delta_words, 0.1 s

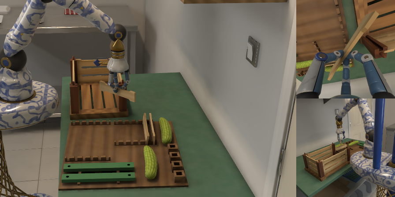R -111 776 1706, 0 100 0, 61 0 79, 2, tips 0 -13 145, 5 5 142, -5 5 142. Base. Camera 956, 1 43 90, 100 -2 0

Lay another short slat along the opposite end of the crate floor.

R left 37 up 26 away 33 ccw 18 tipleft 1 open 11t500522486i479486483m521486483 B500500500
